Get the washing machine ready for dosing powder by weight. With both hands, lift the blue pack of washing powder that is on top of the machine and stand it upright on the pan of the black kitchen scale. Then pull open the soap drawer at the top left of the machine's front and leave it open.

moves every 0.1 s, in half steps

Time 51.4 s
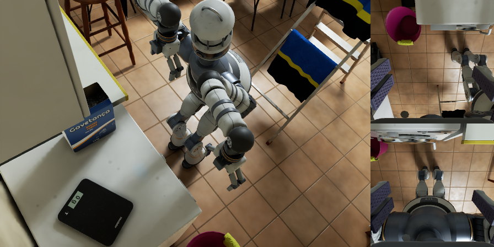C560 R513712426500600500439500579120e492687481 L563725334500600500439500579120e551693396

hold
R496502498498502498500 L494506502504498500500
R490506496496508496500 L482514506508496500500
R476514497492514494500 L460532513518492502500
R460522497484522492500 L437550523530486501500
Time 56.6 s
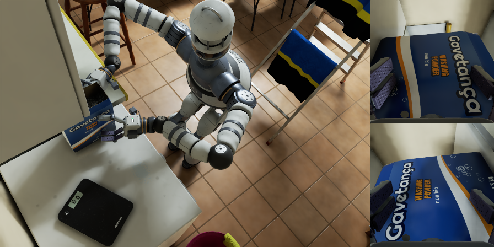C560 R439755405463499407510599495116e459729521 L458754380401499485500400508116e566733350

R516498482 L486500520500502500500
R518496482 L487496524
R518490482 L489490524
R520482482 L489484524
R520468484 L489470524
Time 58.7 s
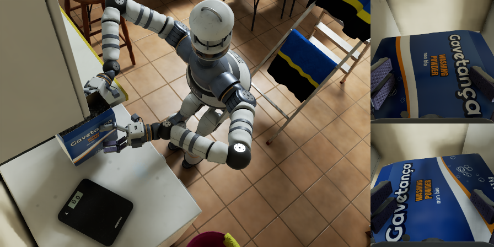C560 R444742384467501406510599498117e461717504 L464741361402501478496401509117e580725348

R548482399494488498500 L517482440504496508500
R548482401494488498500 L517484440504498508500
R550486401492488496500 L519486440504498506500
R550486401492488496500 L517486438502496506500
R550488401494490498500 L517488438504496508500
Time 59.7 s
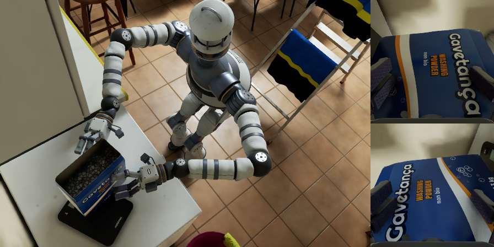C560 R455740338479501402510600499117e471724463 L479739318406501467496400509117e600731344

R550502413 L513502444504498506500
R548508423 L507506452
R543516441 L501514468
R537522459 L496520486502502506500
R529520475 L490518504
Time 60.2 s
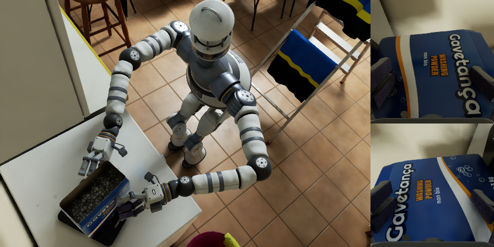C560 R460745324480501402509600500117e481734448 L484745304406501465496400509117e603738343

R526514485 L486512514
R524512491 L484508520
R524510491 L485508522
R524510491 L485508522
R524506491 L482504520
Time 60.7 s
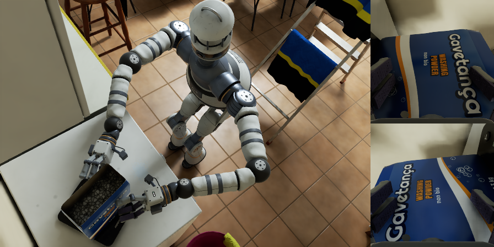C560 R460749324480501402510600499116e481738447 L484749304407500465496400509116e603742343

R526504491494496496503 L482502520
R526504491 L484502520504506506503
R522502493 L488500518
R518502498 L492500514504504504500
R510500502 L498498506
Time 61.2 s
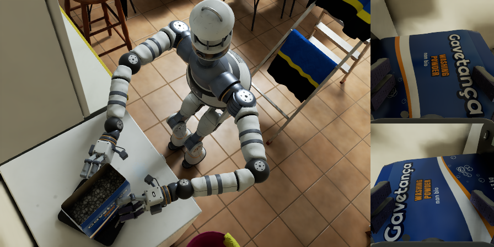C560 R460750325481499402510599498120e480740447 L484749304406499465497400509120e603743343

R500500508 L508500498
R492498512498498496500 L514500492
R486500514 L516500488
R488498508 L510498492
hold
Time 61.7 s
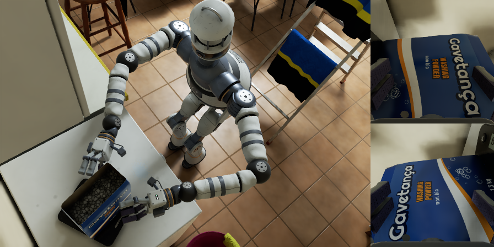C560 R459750327482499402512599497120e477741450 L486749303406499466498400508120e605745343

hold
hold
hold
R494500506 L512498502
R490498514 L526500505
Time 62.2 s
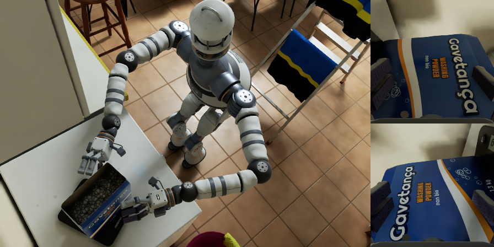C560 R458750328482499402512599497120e477741450 L488749303406499466498400507120e605745343

R487494530 L546500515
R489492544 L565500524
R497490558 L583500536500502500500
R508490566e465450561 L593502544500504500495
R518490570 L595506550502504500500
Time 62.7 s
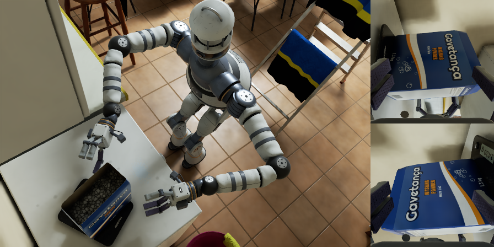C560 R457748341482498402511599496120e468733462 L508750311406499467499400507120e624746348

R524492567 L593508554502506500477
R528492565 L593512556502506500500
R531490563 L593516556502508500475
R529490559 L591520554504508500500
R527492553 L589526552504508500476
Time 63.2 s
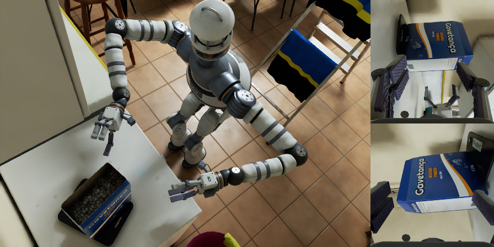C560 R465746358482499402512599496120e464724476 L532754324404500471499400505077e648753364

R521494546 L587536552502506500500e562578599
R517494536 L583546550502506502485e547596607
R511494522 L577558544504508500500
R506496512 L573566542504510500500
R504502506 L565580534504508500500
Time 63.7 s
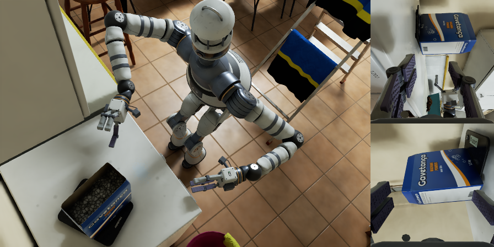C560 R468745365482499402512599497120e463720482 L553768336403500476500400502054e659774392

L555588527502508500500e502546576
L544596519502508500500e501520548
L538602513502508500500e501508526
L528606505504508498500e498506506
L518604500502506498500e496504486
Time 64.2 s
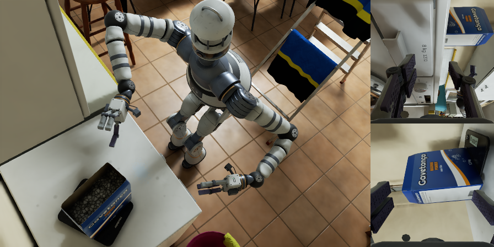C560 R468745365482499402512599497120e463720482 L563794339402499482501400500054e659782404

L508592496e493502474
L500570494e493502474
L494544494e495498476
L490526496e498496480
Le500496488
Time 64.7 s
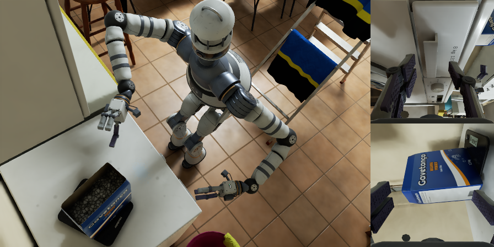C560 R468745365482499402512599497120e463720482 L562807338401499483501400501054e657783398

L498504498
hold
hold
L488500498
L476500495e495494476
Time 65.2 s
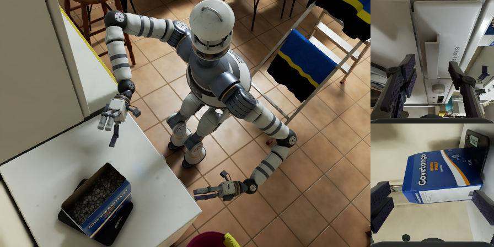C560 R468745365482499402512599497120e463720482 L561808338402500483500400500054e657783397

L464498491
L462500489500500500486
L468500491
L482500494
L492498496
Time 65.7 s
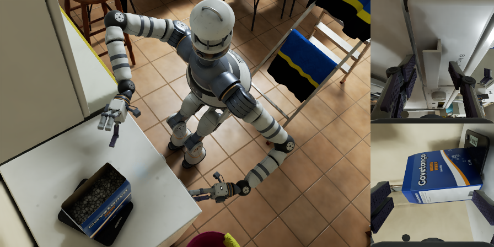C560 R468745365482499402512599497120e463720482 L553808336402500483500400501054e654784391

hold
L500500500
L500502500500500500460
hold
hold
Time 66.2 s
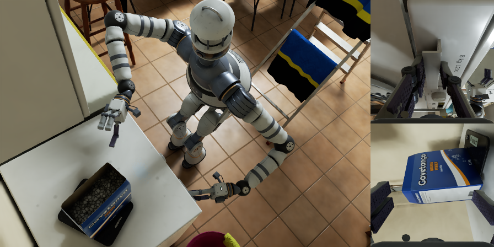C560 R468745365482499402512599497120e463720482 L553808336402500483500400501023e654784391

hold
L502500502
L506500506
L516500514
L535500529e523478525
L551500543e531468539
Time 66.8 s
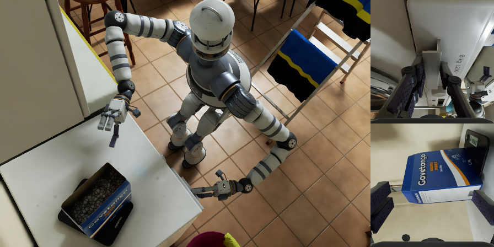C560 R469745365482499402512599497120e463720482 L558808339402500482500400501023e656782394

L557500547e531464545
L563500551e533454547
L569500556502502500500e531446543
L567500556e529440539
R500498500 L567500556e525436531
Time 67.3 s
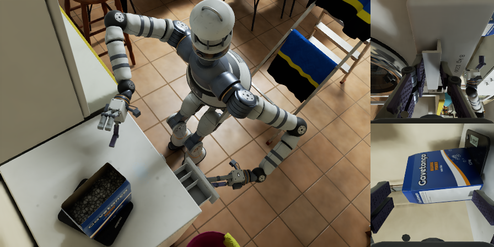C560 R468745365482499402512599497120e463720482 L575808353402500482500400501023e664770406

L565500552e518436520
L557500547e514442514
L545500539e510450506
L531500525e506464498
L518500516e504474494
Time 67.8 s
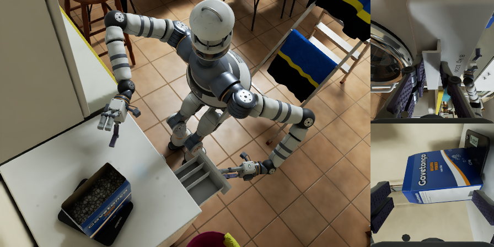C560 R468745365482499402512599497120e463720482 L587808362402499482500400501023e668758410

L508500508
hold
hold
hold
L500500502502502500520
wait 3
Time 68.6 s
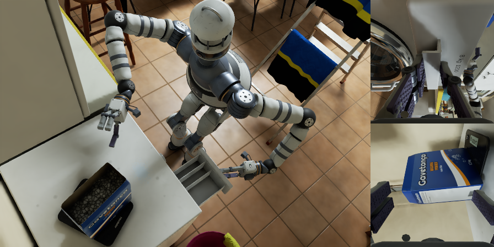C560 R468745365482499402512599497120e463720482 L588808363402499482500400501026e668757410

hold
hold
L504500498500502500540
L512500500500504500540e500488480
L528500495500512498540e499476464
